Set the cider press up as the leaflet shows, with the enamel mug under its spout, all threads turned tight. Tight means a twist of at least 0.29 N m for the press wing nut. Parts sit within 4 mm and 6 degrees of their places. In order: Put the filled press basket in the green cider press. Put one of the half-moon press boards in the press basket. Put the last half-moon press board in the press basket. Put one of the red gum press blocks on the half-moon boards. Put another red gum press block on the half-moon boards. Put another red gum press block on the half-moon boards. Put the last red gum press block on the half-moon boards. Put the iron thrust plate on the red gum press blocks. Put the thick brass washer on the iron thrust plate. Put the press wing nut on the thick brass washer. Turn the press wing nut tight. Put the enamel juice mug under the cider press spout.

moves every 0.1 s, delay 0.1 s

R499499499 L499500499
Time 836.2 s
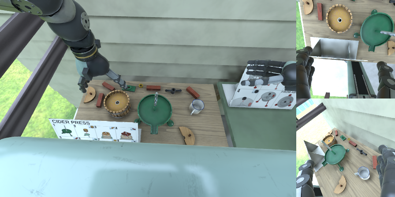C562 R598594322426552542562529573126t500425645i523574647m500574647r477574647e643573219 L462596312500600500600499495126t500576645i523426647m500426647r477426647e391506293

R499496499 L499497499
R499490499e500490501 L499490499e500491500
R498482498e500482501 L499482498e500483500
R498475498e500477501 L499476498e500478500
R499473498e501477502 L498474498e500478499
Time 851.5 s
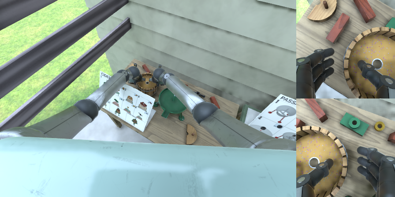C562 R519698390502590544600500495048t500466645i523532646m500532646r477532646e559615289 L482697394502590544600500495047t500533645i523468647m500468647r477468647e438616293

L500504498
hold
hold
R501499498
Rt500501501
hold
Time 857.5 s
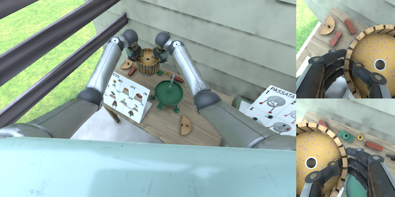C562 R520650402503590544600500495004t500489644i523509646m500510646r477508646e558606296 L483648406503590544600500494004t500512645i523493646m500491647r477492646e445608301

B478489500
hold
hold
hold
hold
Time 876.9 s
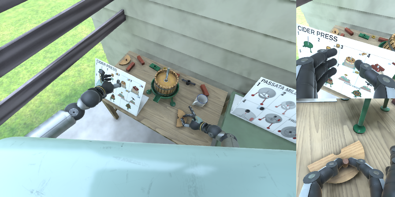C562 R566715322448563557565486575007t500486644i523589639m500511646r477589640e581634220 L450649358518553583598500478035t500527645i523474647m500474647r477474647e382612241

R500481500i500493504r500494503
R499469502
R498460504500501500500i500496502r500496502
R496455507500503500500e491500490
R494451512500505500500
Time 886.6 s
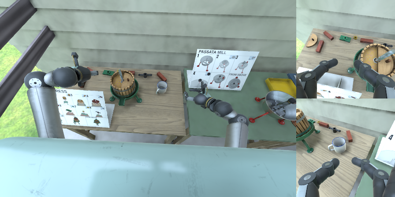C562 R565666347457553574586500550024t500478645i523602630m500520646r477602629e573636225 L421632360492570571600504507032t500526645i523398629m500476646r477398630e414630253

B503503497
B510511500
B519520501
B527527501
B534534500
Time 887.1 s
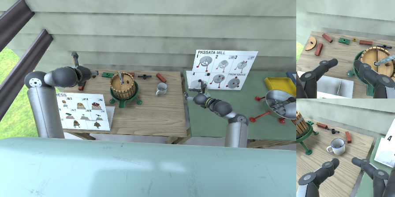C562 R564666348457552574586500550024t500478645i523602630m500520646r477602629e573636225 L420632361492570571600504507032t500526645i523398629m500476646r477398630e414630254

B539540500
B542544500
B544545500
B545546500
B545546500
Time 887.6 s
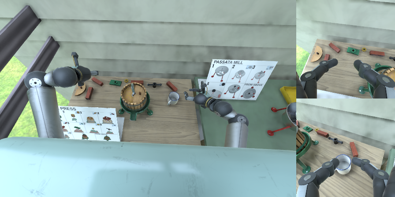C562 R565666347458553574586500550024t500478645i523602630m500520646r477602629e573636224 L421633360492570571600504507032t500526645i523398629m500476646r477398630e414630254

B543544500
B539540500
B533534500
L503496496500500500500 B528528500
B521521500
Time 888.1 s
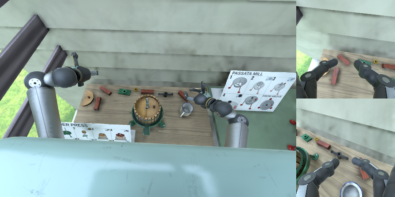C562 R565666347458553574587499550024t500478645i523602630m500520646r477602629e575635221 L421633359493570571600503507032t500526645i523398629m500476646r477398630e417630251

B512513500
hold
hold
hold
hold
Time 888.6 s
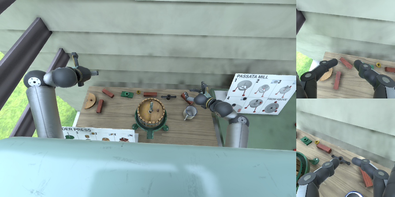C562 R565666347458553574587500550024t500478645i523602630m500520646r477602629e573636224 L421632359493570571600503507032t500526645i523398629m500476646r477398630e414630255

hold
hold
hold
L500499498
hold
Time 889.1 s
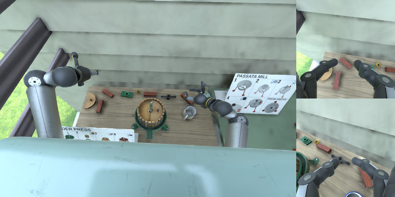C562 R565666347458553574586500550024t500478645i523602630m500520646r477602629e573636224 L421633360493571571600503507032t500526645i523398629m500476646r477398630e414630255

hold
L497508499498498500500
L492518500496495500500e507504492
L488529501494492500500e507505485
L485538500492489499500e497502481
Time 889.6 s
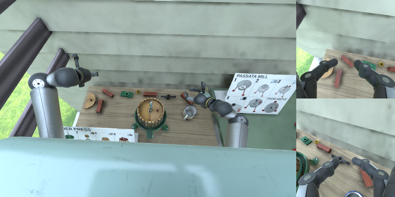C562 R565666347458553574586500550024t500478645i523602630m500520646r477602629e573636224 L419638360489573567599504512032t500526645i523398629m500476646r477398630e415631253

L482544499490487499500e486497484
L479547499490487500500e482494490
L478548500490487500500e484495497
L478549500490486499500e488495505
L479548501490486498500
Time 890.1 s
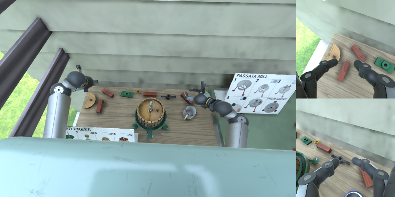C562 R565666347458553574586500550024t500478645i523602630m500520646r477602629e573636224 L408664360477585547594507534032t500526645i523398629m500476646r477398630e411630247

L479548501490487498500
L479547501490487498500
L479547500491487497500
L480546500491488497500
L482540501492489498500
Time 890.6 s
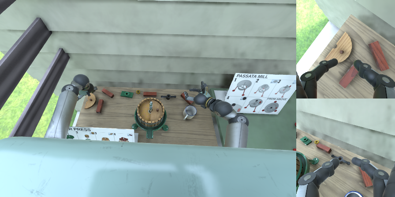C562 R565666347458553574586500550024t500478645i523602630m500520646r477602629e573636224 L396691361473593523583511554032t500526645i523398629m500476646r477398630e410628257

L487530500494492498500
L492519499496495499500
L496509499498497500500
hold
hold
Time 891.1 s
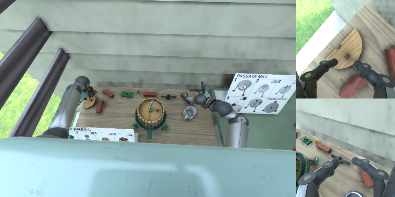C562 R565666347458553574586500550024t500478645i523602630m500520646r477602629e573636224 L391704361473596512577514562032t500526645i523398629m500476646r477398630e411625267

hold
L498506500e497496506
L497514501500501499500e497494509
L496518501
L498517500
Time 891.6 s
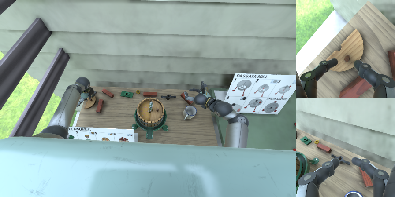C562 R565666347458553574586500550024t500478645i523602630m500520646r477602629e573636224 L390708361474596512578514562032t500526645i523398629m500476646r477398630e410624269

L499515499
L501511499
L501505500
hold
hold
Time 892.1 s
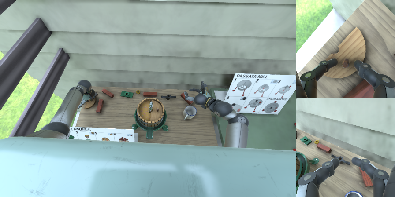C562 R565666347458553574586500550024t500478645i523602630m500520646r477602629e573636224 L389715362474596512578514562032t500526645i523398629m500476646r477398630e411623272

hold
Lt500497500m500503500
Lt500496500m500505500
Lt500496500
Lt500496500m500505500
Lt500496500m500505500
Lt500496500
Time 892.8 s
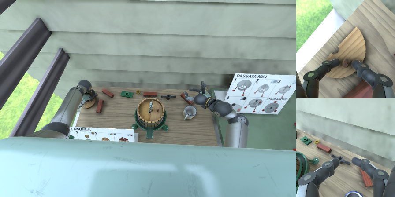C562 R565666347458553574586500550024t500478645i523602630m500520646r477602629e573636224 L389715362474596512578514562022t500521645i523398629m500482646r477398630e411623272

Lt500496500m500505500
Lt500496500m500505500
Lt500496500m500505500
Lt500496500m500499500
Lt500500501m500502499
Lt500492497i500503502m500515494r500501501
Lt500485493i500505504m500527486r500504503
Lt500479489i500506505m500533481r500507506
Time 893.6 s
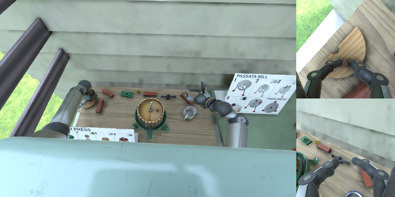C562 R565666347458553574586500550024t500478645i523602630m500520646r477602629e573636224 L389715362474596512578514562010t500516645i523398630m500488646r477398630e411623272

Lt500479489i500506505r500507505
Lt500479489i500506505r500506505
Li500507505r500507505
Li500507504m500532481r500507504
Li500507504r500504503
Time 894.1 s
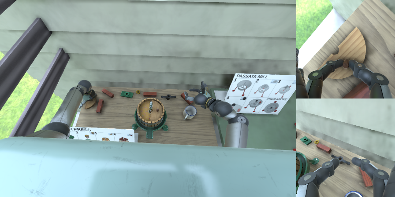C562 R565666347458553574586500550024t500478645i523602630m500520646r477602629e573636224 L389715361474596512578514561007t500514644i523407637m500489646r477408638e411623272

L500494499i500507504r500504503
L500485499i500507504r500505503
L503476498500503500500i500506503r500501500
L508468497500508500500i500506503r500498499
L511471495500513500500r500501500
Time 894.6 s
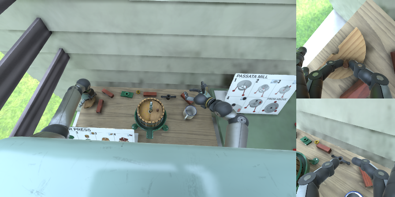C562 R565666347458553574586500550024t500478645i523602630m500520646r477602629e573636224 L390709361474596512579514560007t500514644i523418643m500490646r477416643e411624269

L514480494500516500500
L515488494500518500500i500502501r500502501e495502490
L515491495500518500500r500503501
L514492494499519500500
L514491494499518500500
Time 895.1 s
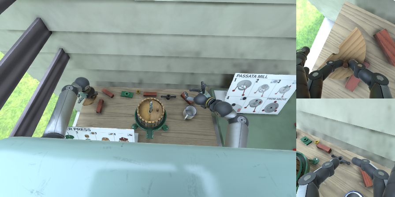C562 R565666347457553574586500550024t500478645i523602630m500520646r477602629e573636224 L397699359478596520593514534007t500514644i523422645m500490646r477416643e408626261

L515491494500518500500r500504502
L516491494500518499500
L515491494500518499500
L515491494500519500500
L515491495500518500500e497499499
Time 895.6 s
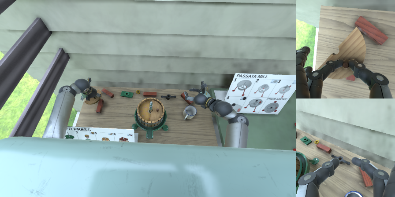C562 R565666347457553574586500550024t500478645i523602630m500520646r477602629e573636224 L405695356487596526599514500007t500514644i523422645m500490646r477422645e408627257

L515491495500518500500
L516491494499518500500
L516491494499518499500
L516490494500518499500
L516490494500518500500
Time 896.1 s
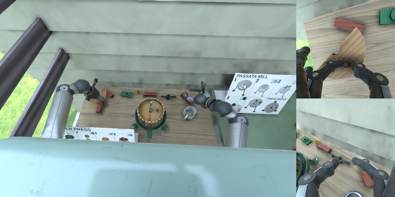C562 R565666347458553574586500550024t500478645i523602630m500520646r477602629e573636224 L414690354496596529593514466007t500514644i523422645m500490646r477422645e408627255

L517490493499518500500
L517490494500518500500
L518490494500518500500
L518490494499518500500e493494509
L518489495499518499500e487490511
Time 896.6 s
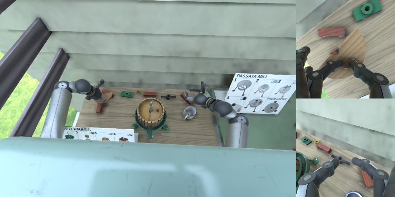C562 R565666347458553574586500550024t500478645i523602630m500520646r477602629e573636224 L424685351506596529576514437007t500514644i523422645m500490646r477422645e408627256

L517489494500518499500e484489511
L518490493500518500500e484489511
L519489494499518500500e485487513
L520488494499518499500e484484515
L520488494500518499500e482482515
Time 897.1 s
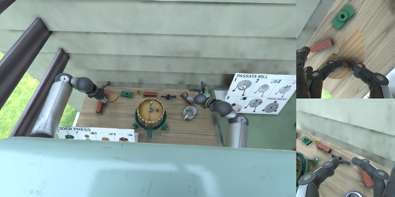C562 R565666347458553574586500550024t500478645i523602630m500520646r477602629e573636224 L434680348515596524550514415007t500514644i523422645m500490646r477422645e400621262

L519489493500518500500e483482516
L519489493499518500500e486483517
L519489493499518499500e489483518
L520488494500518499500e491483518
L520488494500518500500e493483519
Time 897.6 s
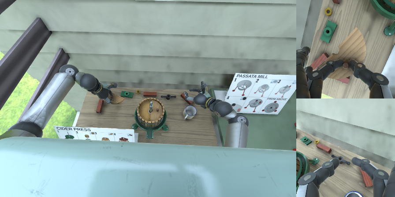C562 R565666347458553574586500550024t500478645i523602630m500520646r477602629e573636224 L445674344523596517518514403007t500514644i523422645m500490646r477422645e391612270

L520488493500518500500e495482521
L521486492499519499500e496481522
L521484491499519499500e498480523
L522482491500518500500e499479524
L523479490500518500500e500477525
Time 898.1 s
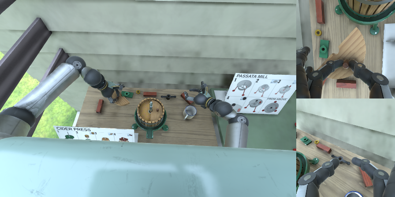C562 R565666347458553574586500550024t500478645i523602630m500520646r477602629e573636224 L456668341528596508483513402007t500514644i523422645m500490646r477422645e388602281

L524477488500518500500e502475526
L526475487500518500500e504473527
L529473486499518499500e508472529
L530472486499518499500e512472529
L532469484500518500500e516470531
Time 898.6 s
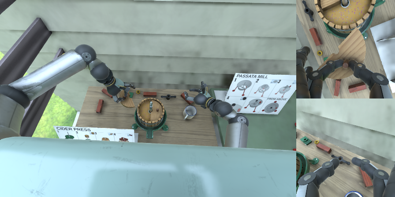C562 R565666347458553574587500550024t500478645i523602630m500520646r477602629e573636224 L470655334529596499451514414007t500514644i523422645m500490646r477422645e389588295

L534467483500518500500e520469531
L536467482499518500500e524466531
L536470482499517500500e528463530
L530485485500515500500t500479489m500531482e523468523
L518513491500509500500e516483513
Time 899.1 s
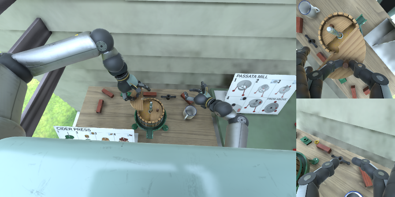C562 R565666347458553574586500550024t500478645i523602630m500520646r477602629e573636224 L488639325526596489425513435007t500514644i523422645m500490646r477422645e400570311

L507532496e508496505
L501537498499501499500e505507501
L499534499e502513498
L499526499
L500516499
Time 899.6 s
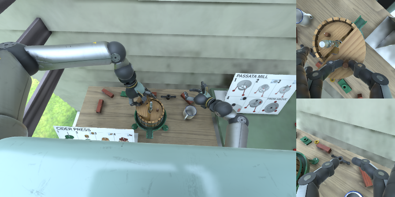C562 R565666347458553574586500550024t500478645i523602630m500520646r477602629e573636224 L493653322525596486420513442007t500514644i523422645m500489646r477422645e406568314

hold
hold
hold
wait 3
L499499499
hold
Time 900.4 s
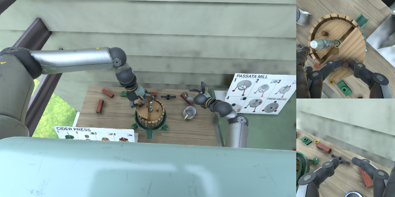C562 R565666347457553574586500550024t500478645i523602630m500520646r477602629e573636224 L493657322526596487420513442007t500514644i523422645m500489646r477422645e406571314

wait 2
L504501497
L508503496501501500500
L509507496
L508511497501501500500
L504515498
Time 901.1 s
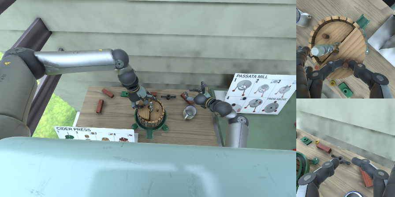C562 R565666347457553574586500550024t500478645i523602630m500520646r477602629e573636224 L496659321525596487419514443007t500514644i523422645m500489646r477422645e408572314

L501517498
L499516498
L499512499
L500509499
L500506499
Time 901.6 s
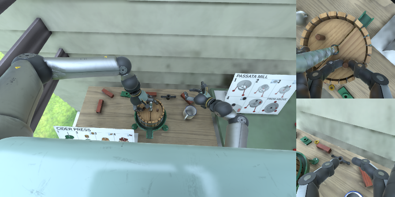C562 R565666347457553574586500550024t500478645i523602630m500520646r477602629e573636224 L497668321525596487419514443007t500514644i523422645m500489646r477422645e410577314

L499503499
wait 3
Lt500489496m500517493
L499500499t500499500m500501500
Lt500501500m500499500
L500499499
L500492499t500501499m500500499
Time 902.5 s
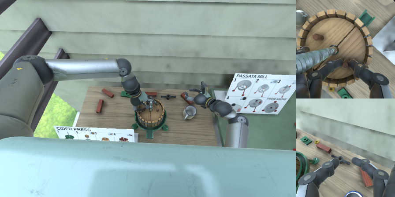C562 R565666347457553574586500550024t500478645i523602630m500520646r477602629e573636224 L497670321525596487419514443010t500515644i523422645m500487647r477422645e410578313

L500485500
L499483500t500505500i500498499m500496500r500498499
L499485499t500507500i500488494m500493500r500487493e498489503
L500490498t500505501i500486492r500486492
L500496499i500486492r500486492
